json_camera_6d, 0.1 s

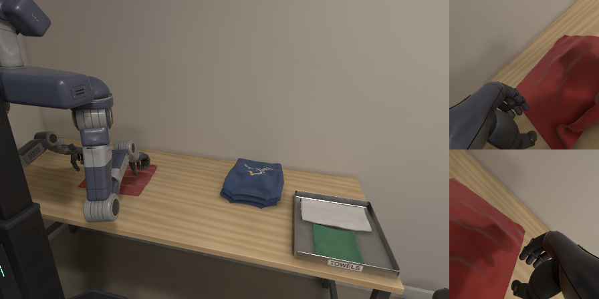R -425 104 1324, -3 83 55, 6 -55 83, 36, tips 15 22 124, 21 72 126, 4 73 125, -13 73 122, -28 74 109. L -711 82 1348, 0 86 50, -33 47 -82, 36, tips 15 -22 124, 21 -72 125, 4 -72 125, -12 -73 122, -28 -75 109. Base. Camera 734, 4 -92 -40
{"right": {"position": [-0.425, 0.104, 1.324], "rotation": [-0.998, -0.055, 0.035, 0.059, -0.551, 0.832], "gripper": 0.036, "thumb": [0.015, 0.022, 0.124], "index": [0.021, 0.072, 0.126], "middle": [0.004, 0.073, 0.125], "ring": [-0.013, 0.073, 0.122], "little": [-0.028, 0.074, 0.109]}, "left": {"position": [-0.711, 0.082, 1.348], "rotation": [0.944, 0.164, -0.284, -0.329, 0.475, -0.816], "gripper": 0.036, "thumb": [0.015, -0.022, 0.124], "index": [0.021, -0.072, 0.125], "middle": [0.004, -0.072, 0.125], "ring": [-0.012, -0.073, 0.122], "little": [-0.028, -0.075, 0.109]}, "base": [0.000, 0.000, 0.000]}

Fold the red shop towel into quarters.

{"right": {"position": [-0.422, 0.105, 1.354], "rotation": [-0.998, -0.051, 0.027, 0.049, -0.513, 0.857], "gripper": 0.036, "thumb": [0.015, 0.022, 0.124], "index": [0.021, 0.072, 0.126], "middle": [0.004, 0.073, 0.125], "ring": [-0.013, 0.073, 0.122], "little": [-0.028, 0.075, 0.109]}, "left": {"position": [-0.712, 0.087, 1.371], "rotation": [0.975, 0.119, -0.185, -0.220, 0.466, -0.857], "gripper": 0.036, "thumb": [0.015, -0.021, 0.124], "index": [0.021, -0.072, 0.125], "middle": [0.004, -0.072, 0.125], "ring": [-0.012, -0.073, 0.122], "little": [-0.028, -0.075, 0.109]}, "base": [0.000, 0.000, 0.000]}
